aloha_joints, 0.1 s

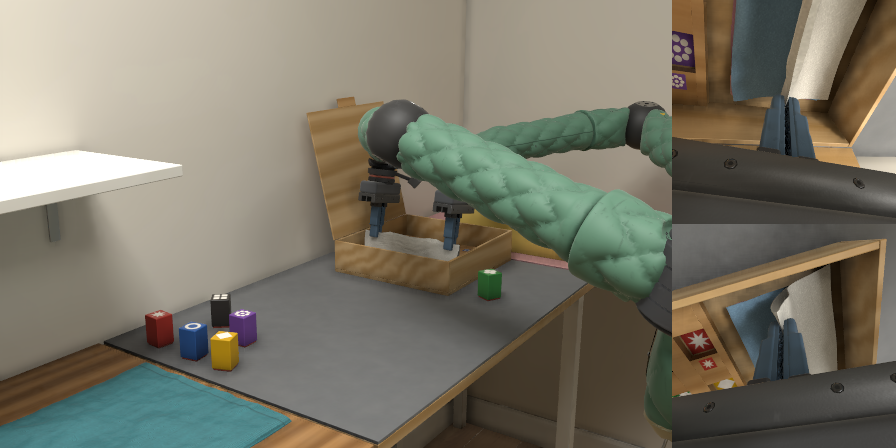R joints 107 54 -104 117 -76 76 -119, 687 -203 82, 0 19 -98, 1 98 19, 2. L joints 109 -6 -116 59 -66 86 -122, 888 -204 81, 0 19 -98, 0 98 19, 2. Torso joints 461. Base. Camera -120 1277 564, 59 -77 -25, -80 -60 -1
[1.895, -0.098, -2.021, 1.034, -1.150, 1.503, -2.129, 0.02, 1.871, 0.941, -1.808, 2.040, -1.330, 1.332, -2.076, 0.02, 0.461, 0.000, 0.000, 0.000]

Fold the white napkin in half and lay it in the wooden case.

[1.872, -0.149, -2.035, 0.976, -1.160, 1.527, -2.134, 0.05, 1.843, 0.983, -1.806, 2.042, -1.334, 1.303, -2.118, 0.05, 0.461, 0.000, 0.000, 0.000]
